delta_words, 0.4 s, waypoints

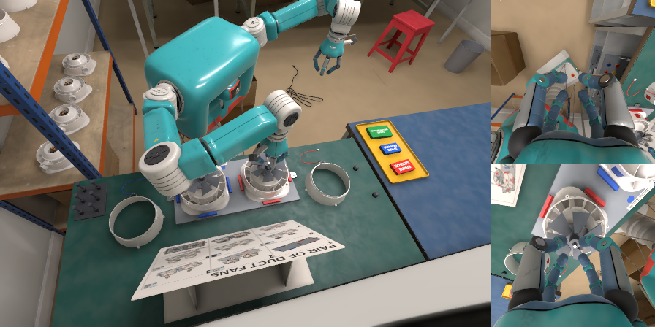R 111 609 404, 1 100 0, -5 0 100, 28, tips 0 -21 123, 20 0 123, 0 21 123, -21 0 123. L 347 584 826, 0 100 -1, 91 0 -42, 27, tips 0 20 123, 21 0 123, 0 -20 123, -20 0 123. Base. Camera 764, 5 84 54, 100 -6 0

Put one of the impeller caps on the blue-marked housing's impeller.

R left 23 up 19 near 50 open 1t500500500i501500500m500500500r500500500 L right 0 open 1t500501500i501500500m500499500r499500500 B500500500
